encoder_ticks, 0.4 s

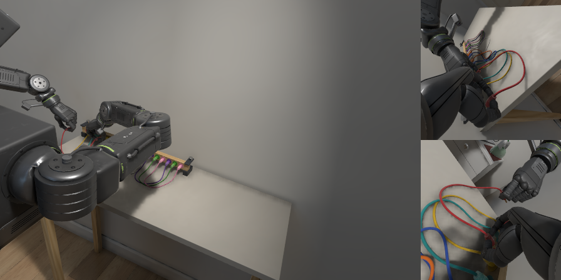R joints 86 4 -102 70 98 -38 -33, 546 148 35, 23 2 -97, -1 100 2, 3, tips 15 27 91, 16 47 92, 6 38 55, -8 35 49, -18 35 44. L joints 102 63 -119 96 129 -46 -82, 517 263 50, 22 1 -97, -3 100 0, 3, tips 15 -27 91, 16 -46 92, 6 -38 55, -8 -35 49, -18 -35 44. Torso joints 639. Base. Camera -201 -528 647, 84 23 -50, 35 -92 16
3028,2092,891,2847,3164,1617,1676,3,15,27,91,16,47,92,6,38,55,-8,35,49,-18,35,44,3204,2767,699,3135,3513,1524,1120,3,15,-27,91,16,-46,92,6,-38,55,-8,-35,49,-18,-35,44,639,0,0,2048

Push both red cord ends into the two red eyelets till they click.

3020,2083,903,2816,3177,1604,1647,0,15,30,90,16,43,90,6,38,54,-9,35,48,-18,35,43,3204,2767,699,3135,3513,1524,1119,0,15,-31,90,17,-41,88,6,-38,54,-9,-36,48,-18,-35,44,639,0,0,2048
